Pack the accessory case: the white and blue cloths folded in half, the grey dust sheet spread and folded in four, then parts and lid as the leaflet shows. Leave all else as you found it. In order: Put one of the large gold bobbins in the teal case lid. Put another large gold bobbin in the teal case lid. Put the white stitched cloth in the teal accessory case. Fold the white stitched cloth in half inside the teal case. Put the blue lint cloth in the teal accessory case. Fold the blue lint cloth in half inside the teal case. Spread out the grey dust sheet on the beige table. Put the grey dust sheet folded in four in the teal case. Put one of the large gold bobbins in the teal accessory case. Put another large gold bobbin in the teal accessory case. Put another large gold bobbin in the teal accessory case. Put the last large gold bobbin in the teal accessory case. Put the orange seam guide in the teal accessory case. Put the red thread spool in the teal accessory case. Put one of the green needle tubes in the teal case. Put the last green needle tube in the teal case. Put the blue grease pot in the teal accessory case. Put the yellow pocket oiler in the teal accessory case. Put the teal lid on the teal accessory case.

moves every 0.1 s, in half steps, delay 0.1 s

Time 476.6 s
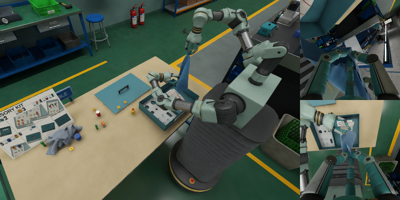C550 R578649483500600501598500518000t500492649i507506649m497505646e645598504 L570712488593526527471503596012t500511647i513492647m486492647e535690404

Lt500494500i496502500m505502500
Lt500494500i495502500m505502500
Lt500494499i495503500m505503500
Lt500494499i494504499m506504499
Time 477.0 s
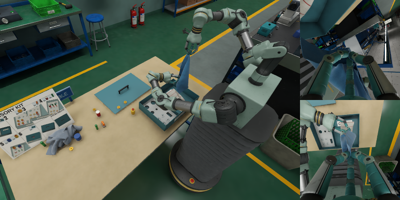C550 R578649483500600501598500518000t500492649i507506649m497505646e645598504 L570712488593526527471503596004t500506648i510494648m490493648e535690404

Lt500496498i493504498m505503498
Lt500493497i494504497m506504497
Lt500488494i489507493m512507493
Lt500484492i484510490m517510490
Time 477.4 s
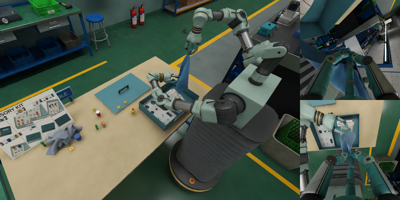C550 R578649483500600501598500518000t500492649i507506649m497505646e645598504 L570712488593526527471503596002t500506649i509494649m490494648e535690404

Lt500484491i482511489m518511489
Li483511489
hold
hold
hold
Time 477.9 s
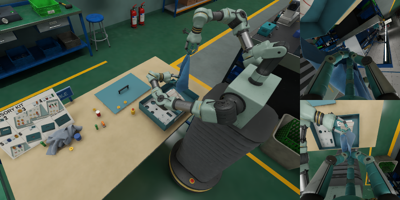C550 R578649483500600501598500518000t500492649i507506649m497505646e645598504 L570712488593526527471503596001t500504649i508494648m491494648e535690404

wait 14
L501496494
L500494493
R502496499500496500500 L494490487499498506500
R506494501500494500500 L488482481496496509500
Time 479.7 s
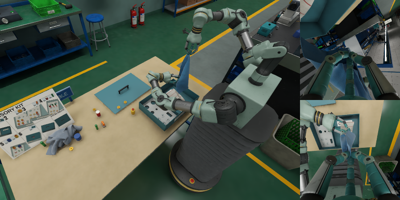C550 R578649483500600501598500518000t500492649i507506649m497505646e645598504 L570712487593526527471503596001t500504649i508494648m491494648e535690404

R507492503500488500500 L479474471494492516500
R508492505500486500500 L471466462493490519500e465488456
R509492506500482500500 L465462456491490523500e461482449
R510492508500482500500 L462460455492490524500
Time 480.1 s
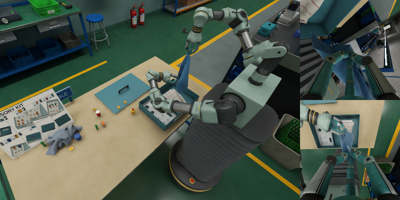C550 R579648484500600501597500525000t500492649i507506649m497505646e646598504 L566708483589535530467503594001t500504648i508494648m491494648e531689397

R512492507500482500500 L461460454490490525500
R513492509500482500500 L462458455490490525500
R511492510500482500500 L462456455490490525500
R511494510500482500500 L465454456489490524500
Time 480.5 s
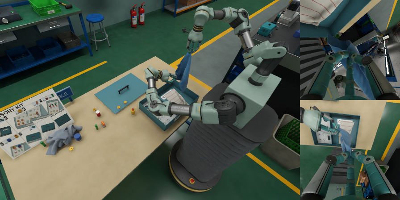C550 R580647486500600501594500535000t500492649i507506649m497505646e648597504 L559702476581549533461503592001t500504648i508494648m491494648e523684388

R512496511500480500500 L467450459487488525500
R512498511500480500500 L469442463486488526500
R513502513500480500500 L471436466485488529500
R514504515500480500500 L472432468483488530500
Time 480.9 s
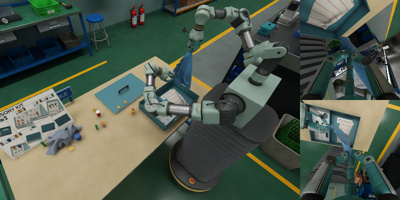C550 R582647488500600500589500545000t500492649i507506649m497505646e650597505 L552695470570563534454503589001t500504648i508494648m491494648e517676382

R515504516500480500500 L472432468483488530500
R515504516500480500500 L472430468482488528500
R514504515500480500500 L473430470482488528500
R513506513500480500500 L476430470482486528500
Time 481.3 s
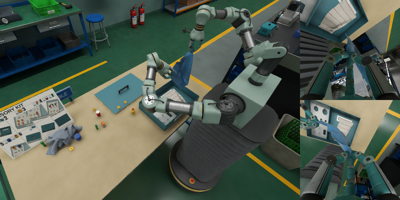C550 R584648491500600500583500555000t500492649i507506649m497505646e652598506 L546684465556577532447502585001t500504648i508494648m491494648e513663379

R513510513498480504500 L481432474482486528500
R513514513497480507500 L487432480482488528500
R513520513492480510500 L494432487483490525500
R513524513491480513500 L503434493482490523500
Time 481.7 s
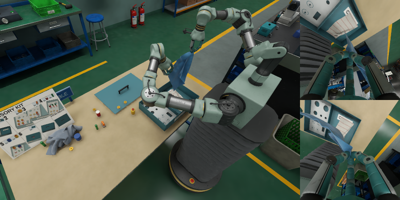C550 R585650493498600499576502565000t500492649i507506649m497505646e655600508 L542673461540587528441502580001t500504648i508494648m491494648e511649379

R513530513488480515500 L508436497482490523500
R513530513488480515500 L509436499482488523500
R512532511486482516500 L509434499482490523500
R509530511486482516500 L508436497481488522500
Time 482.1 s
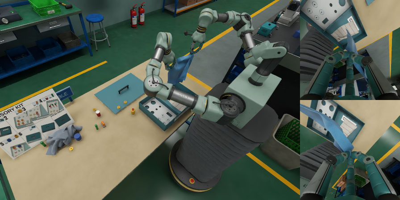C550 R587655495490599492568512573000t500492649i507506649m497505646e661606513 L542663460526594521436501576001t500504648i508494648m491494648e513635383

R508532509487482518500 L509438499481490522500
R507536507486482519500 L509444499482490521500
R504542502483484522500 L511454502486494519500
R498548497481486526500 L514464503488494515500
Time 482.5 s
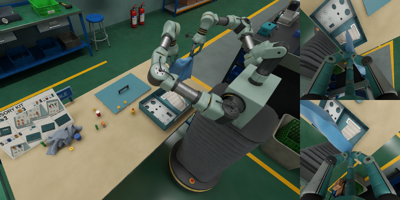C550 R588661497481597483558525578000t500492649i507506649m497505646e667614518 L543653460513598512431500572001t500504648i508494648m491494648e518621388

R494552490478488528500 L515472505490496511500
R491556489477490531500 L513478506491496508500
R490558485475490532500 L513482506493498507500
R489558486475490532500 L513484506493498507500
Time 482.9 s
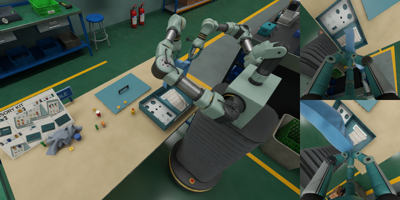C550 R586670496468590470547543577000t500492649i507506649m497505646e674626522 L545649461506600506429500571001t500504648i508494648m491494648e523613392

R490558485475490532500 L515484505494498509500
R491554487476492529500 L515484505493498507500
R492548488478494526500 L512486504494498506500
R494536490484494520500 L508488502496498505500
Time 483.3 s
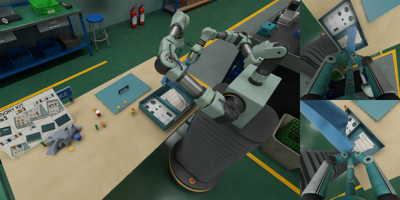C550 R584680493454577456533560573000t500492649i507506649m497505646e680641524 L547647463502600502428500570001t500504648i508494648m491494648e527609396

R495524492490496514500 L506492498
hold
hold
hold
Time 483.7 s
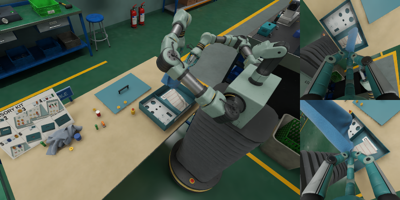C550 R583684493450571451527567569000t500492649i507506649m497505646e683648524 L548646463500600501428499569001t500504648i508494648m491494648e529607397

hold
hold
R501498497
R501498497
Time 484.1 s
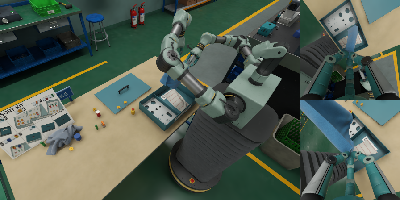C550 R583684492449571451527567569000t500492649i507506649m497505646e683648524 L548646463500600501428499569001t500504648i508494648m491494648e529607398

R500498496 L498498497
R497498492
hold
hold
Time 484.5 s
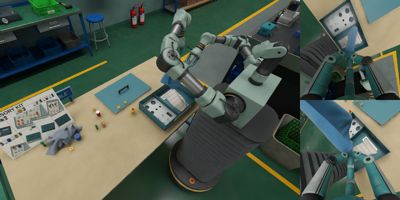C550 R583684492450571451527567569000t500492649i507506649m497505646e683648524 L548646463500600501428499569001t500504648i508494648m491494648e529607398

hold
R501498497
hold
hold
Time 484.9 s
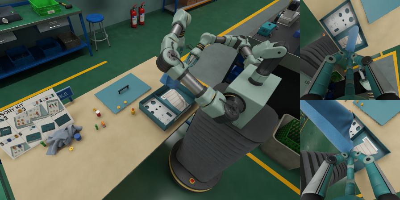C550 R583684492450571451527567569000t500492649i507506649m497505646e683648524 L548646463500600501428499569001t500504648i508494648m491494648e529607398

hold
hold
hold
hold
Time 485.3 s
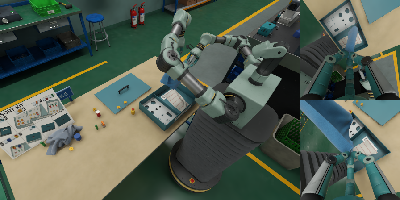C550 R583684492450571451527567569000t500492649i507506649m497505646e683648524 L548646463500600501428499569001t500504648i508494648m491494648e529607398

hold
hold
hold
hold
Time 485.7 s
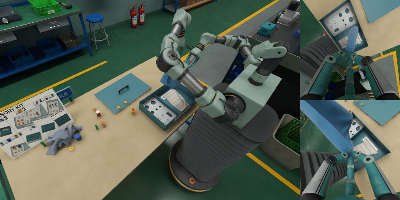C550 R583684492450571451527567569000t500492649i507506649m497505646e683648524 L548646463500600501428499569001t500504648i508494648m491494648e529607398

hold
Rt500516491m512490491
Rt500508494i490492492m505494495
Rt500490498i507502497m489504499
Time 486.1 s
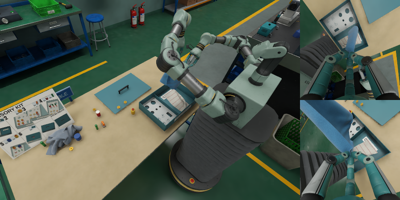C550 R583684492450571451527567569000t500492649i507506649m497505646e683648524 L548646463500600501428499569001t500504648i508494648m491494648e529607398

Rt500479498i520509498m477511500
Rt500477499i522511499m475513501
Ri516509501
Rm492504501
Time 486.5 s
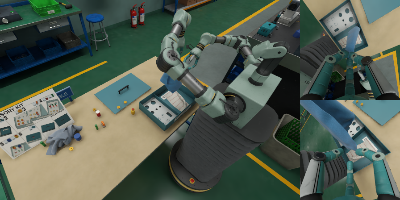C550 R583684492450571451527567569041t500470647i525514646m476515646e683648524 L548646463500600501428499569001t500504648i508494648m491494648e529607398

hold
hold
Rm501500500
hold
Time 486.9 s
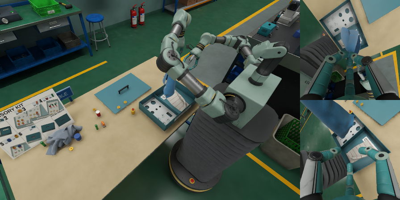C550 R583684492450571451527567569051t500467646i529517647m471517647e683648524 L548646463500600501428499569001t500504648i508494648m491494648e529607398

hold
R501496497
R502496499
hold
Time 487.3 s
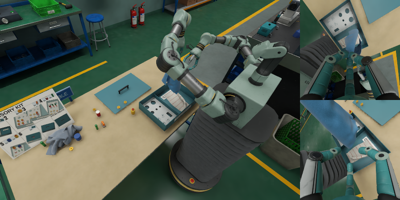C550 R583684492450571451527567569050t500467646i529517647m471517647e683648524 L548646463500600501428499569001t500504648i508494648m491494648e529607398

R503498498
R503498498
R504502500499500503500
R506504501496500505500
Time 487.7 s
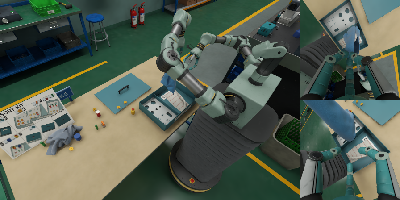C550 R583684493450571451527567569050t500467646i529517647m472517647e683648524 L548646463500600501428499569001t500504648i508494648m491494648e529607398

R507510503494500506500
R508514505493500507500
R508516505491500508500
R508518505489500509500
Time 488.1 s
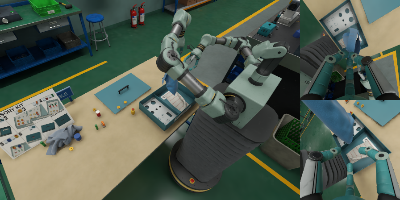C550 R584686494447567448524570567050t500467646i529517647m472517647e685650524 L548646463500600501428499569001t500504648i508494648m491494648e529607398

R504520502490500511500
R500522500492500510500
R495524496492500510500
R488526493491500508500
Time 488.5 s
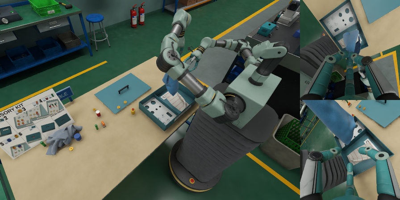C550 R585690494443561445520575563050t500467646i529517647m472517647e688655523 L548646463500600501428499569001t500504648i508494648m491494648e529607398

R486528490491500508500
R484528489491500508500
R485528488491500508500
R485528488492500510500
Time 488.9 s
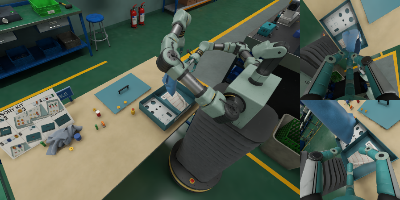C550 R582695493441555442516579559050t500467646i529517647m472517647e688660522 L548646463500600501428499569001t500504648i508494648m491494648e529607397

R485528488494500509500
R484526489494502509500
R486522490493500507500
R489516490
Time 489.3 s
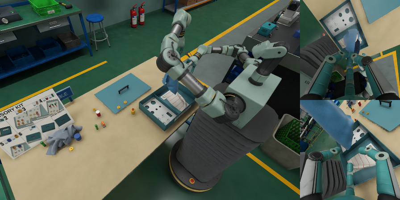C550 R579699492438550440512582556050t500467646i529517647m472517647e687665522 L548646463500600501428499569001t500504648i508494648m491494648e529607398

R493510493497500502500
hold
hold
hold
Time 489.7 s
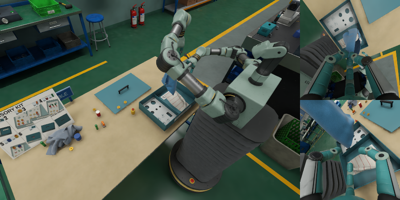C550 R578701491437547438511584554050t500467646i529517647m472517647e686668521 L548646463500600501428499569001t500504648i508494648m491494648e529607398

hold
hold
hold
hold
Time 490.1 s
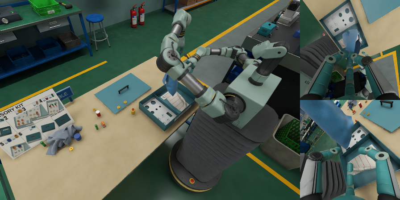C550 R578701491437547439511584554050t500467646i529517647m472517647e686668521 L548646463500600501428499569001t500504648i508494648m491494648e529607398

hold
hold
hold
hold
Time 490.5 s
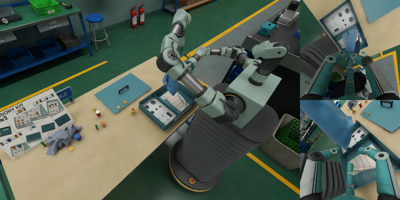C550 R578701491437548439511584554050t500467646i529517647m472517647e686668521 L548646463500600501428499569001t500504648i508494648m491494648e529607398

hold
hold
hold
hold
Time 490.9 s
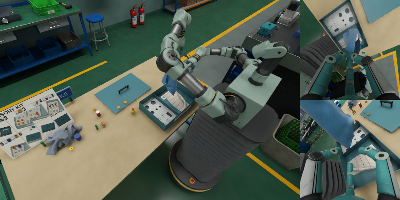C550 R578701491437548439511584554050t500467646i529517647m472517647e686668521 L548646463500600501428499569001t500504648i508494648m491494648e529607398

hold
hold
hold
hold
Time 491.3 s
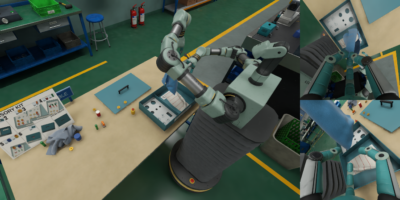C550 R578701491437548439511584554050t500467646i529517647m472517647e686668521 L548646463500600501428499569001t500504648i508494648m491494648e529607398

hold
hold
hold
hold
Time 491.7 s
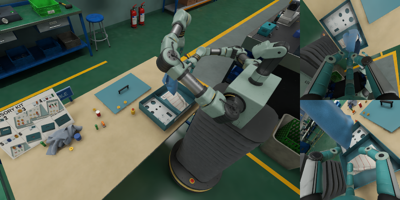C550 R578701491437548439511584554050t500467646i529517647m472517647e686668521 L548646463500600501428499569001t500504648i508494648m491494648e529607398

hold
hold
hold
hold
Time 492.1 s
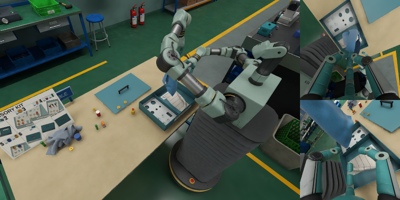C550 R578701491437548439511584554050t500467646i529517647m472517647e686668521 L548646463500600501428499569001t500504648i508494648m491494648e529607398

hold
hold
hold
hold
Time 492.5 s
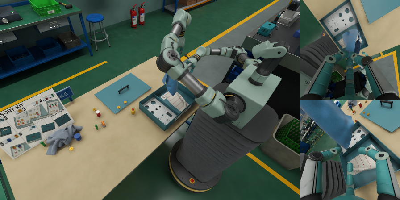C550 R578701491437548439511584554050t500467646i529517647m472517647e686668521 L548646463500600501428499569001t500504648i508494648m491494648e529607398

hold
hold
hold
hold
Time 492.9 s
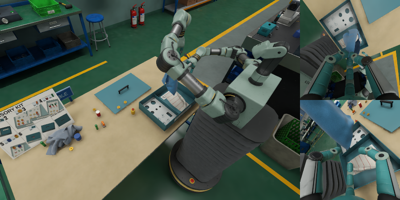C550 R578701491437548439511584554050t500467646i529517647m472517647e686668521 L548646463500600501428499569001t500504648i508494648m491494648e529607398

hold
hold
hold
Rt500503500i497498500m503498500
Rt500505500i496497500m504497500
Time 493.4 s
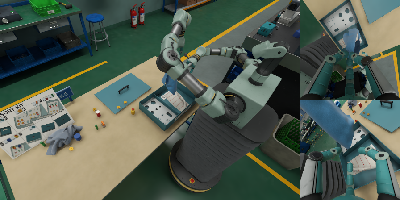C550 R578701491437548439511584554050t500467646i529517647m472517647e686668521 L548646463500600501428499569001t500504648i508494648m491494648e529607398

L500498496500498500500
R501498494499502503500i496498499m504498499 L500498496500494500500
R503498493t500506498i491495497m508495497 L500498496500490500500
R504498491499504503500t500501500i499500500m500499500 L501498497500484500500
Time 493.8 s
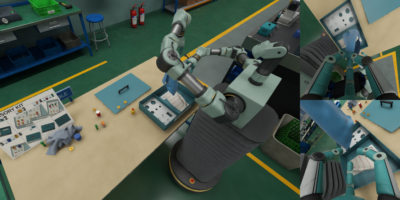C550 R578701491436547439510584554039t500472646i524514646m476514646e686668521 L548646463500600501427499568000t500504648i508494648m491494648e529607398

R504496491499506503500i502501501m498501501 L501498497500478500500
R504496488499508503500 L501498497500474500500e499512510
R506496487498508504500 L501498497500470500500
R506496487498508504500 L501498497500466500500
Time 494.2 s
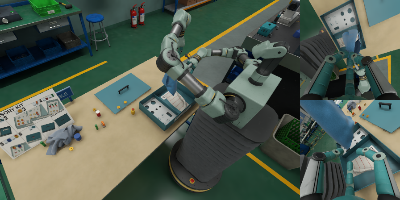C550 R579701490434546441511584553038t500473646i523513647m476513646e688669521 L548646463500600501419499558000t500504648i508494648m491494648e529607398

R506496487498508504500 L501498497500464500500
R506496487498510504500 L501498497500464500500
R507496486499510506500 L500498496500466500500
R506496484499510506500 L500498496500466500500
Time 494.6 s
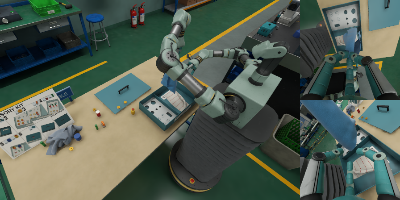C550 R579701489430543444512585551039t500473646i524514647m476514647e691670520 L548646463500600500409500540000t500504648i507494648m491494648e529609399

R506496484498508504500 L499498498500464500500
R505496485499508503500 L499498498502464499500
R506496487499510503500e509494499 L499498498502464499500
R506496487500510504500 L501498497500464500500
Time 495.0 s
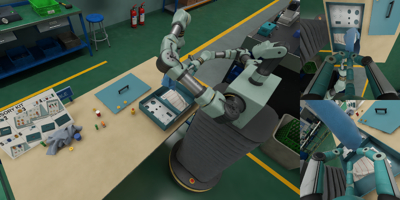C550 R580701487426541447512586550039t500473646i524514647m476514647e694670519 L548646464500600500402500521000t500504648i507494648m491494648e529609399

R505496485499510506500 L501498497500464500500
R505496485498508504500 L501498497500464500500
R506498484498508504500 L501498497500466500500
R506496487498510504500 L501496497500466500500
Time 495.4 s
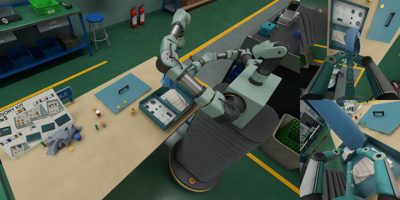C550 R581701485422539451513587548039t500473646i524514647m476514647e696669519 L548646464500600500400500500000t500504648i506494648m491495648e528610400

R505498485498510504500 L501496497500466500500
R505496485498510504500 L501498497500464500500
R504496483499508503500 L501498497502464499500
R504496483500508504500 L499498498502464499500
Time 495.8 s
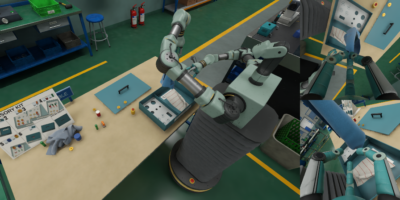C550 R582701483419536455513588546039t500473646i524514647m476514647e699669518 L548646464500600500402500480000t500504648i506494647m490495648e529611400

R501494483499506503500 L499498498500464500500
R498494482499506503500 L499498498500464500500
R494492480 L502498499500464500500
R493494478 L502498499501466502500
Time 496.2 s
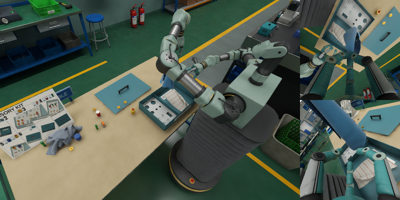C550 R582700481416535458514588546039t500473646i524514647m476514647e699668519 L547646464500600500408500460000t500504648i505494647m490495648e528612401

R490494478 L501498497500466500500
R489494476 L501498497500466500500
R488494474e474490507 L501498497500464500500
R487492473e474492507 L499498498500464500500
